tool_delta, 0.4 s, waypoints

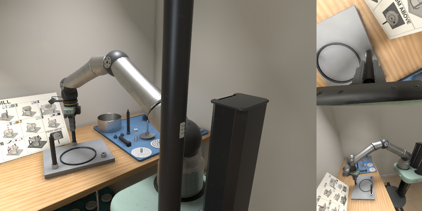R -429 442 1020, 0 100 0, -19 0 98, 17. Base. Camera 567, 1 29 96, 100 -2 0

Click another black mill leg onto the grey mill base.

R499499500500500500513 B500500500
